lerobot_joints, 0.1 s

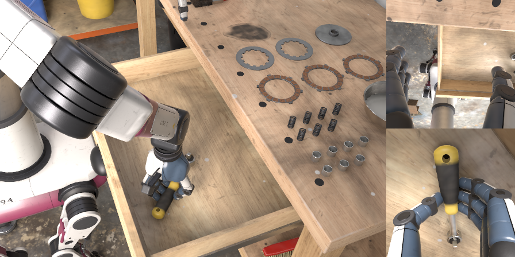R joints 69 62 57 95 -112 -41 -88, 377 -403 18, 1 1 -100, -70 71 0, 19, tips 0 -19 144, 23 20 146, 0 17 147, -23 17 146. L joints 109 -1 48 79 122 56 -28, 531 -12 274, 0 0 -100, 0 -100 0, 126, tips 0 76 145, 23 -74 147, 0 -74 147, -23 -74 147. Torso joints 316. Camera 199 -941 844, 27 63 -73, 93 -37 3
{"right_j1.pos": 69.0, "right_j2.pos": 61.7, "right_j3.pos": 57.3, "right_j4.pos": 95.4, "right_j5.pos": -111.6, "right_j6.pos": -40.8, "right_j7.pos": -87.9, "right_grip.pos": 15, "right_thumb_x.pos": 0.0, "right_thumb_y.pos": -19.4, "right_thumb_z.pos": 144.3, "right_index_x.pos": 23.0, "right_index_y.pos": 19.7, "right_index_z.pos": 146.2, "right_middle_x.pos": 0.0, "right_middle_y.pos": 17.4, "right_middle_z.pos": 147.1, "right_ring_x.pos": -23.0, "right_ring_y.pos": 16.6, "right_ring_z.pos": 146.4, "left_j1.pos": 109.3, "left_j2.pos": -0.5, "left_j3.pos": 47.8, "left_j4.pos": 79.2, "left_j5.pos": 122.4, "left_j6.pos": 55.7, "left_j7.pos": -28.0, "left_grip.pos": 100, "left_thumb_x.pos": 0.0, "left_thumb_y.pos": 75.8, "left_thumb_z.pos": 144.9, "left_index_x.pos": 23.0, "left_index_y.pos": -74.1, "left_index_z.pos": 146.5, "left_middle_x.pos": 0.0, "left_middle_y.pos": -74.1, "left_middle_z.pos": 146.5, "left_ring_x.pos": -23.0, "left_ring_y.pos": -74.1, "left_ring_z.pos": 146.5, "t1.pos": 315.6}

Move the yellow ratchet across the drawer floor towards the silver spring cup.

{"right_j1.pos": 68.9, "right_j2.pos": 61.5, "right_j3.pos": 57.3, "right_j4.pos": 95.2, "right_j5.pos": -111.7, "right_j6.pos": -40.7, "right_j7.pos": -87.8, "right_grip.pos": 16, "right_thumb_x.pos": 0.0, "right_thumb_y.pos": -21.4, "right_thumb_z.pos": 144.3, "right_index_x.pos": 23.0, "right_index_y.pos": 21.7, "right_index_z.pos": 146.2, "right_middle_x.pos": 0.0, "right_middle_y.pos": 19.4, "right_middle_z.pos": 147.1, "right_ring_x.pos": -23.0, "right_ring_y.pos": 17.6, "right_ring_z.pos": 146.4, "left_j1.pos": 109.2, "left_j2.pos": -0.6, "left_j3.pos": 47.8, "left_j4.pos": 79.1, "left_j5.pos": 122.4, "left_j6.pos": 55.7, "left_j7.pos": -28.0, "left_grip.pos": 100, "left_thumb_x.pos": 0.0, "left_thumb_y.pos": 75.8, "left_thumb_z.pos": 144.9, "left_index_x.pos": 23.0, "left_index_y.pos": -74.1, "left_index_z.pos": 146.5, "left_middle_x.pos": 0.0, "left_middle_y.pos": -74.1, "left_middle_z.pos": 146.5, "left_ring_x.pos": -23.0, "left_ring_y.pos": -74.1, "left_ring_z.pos": 146.5, "t1.pos": 315.6}
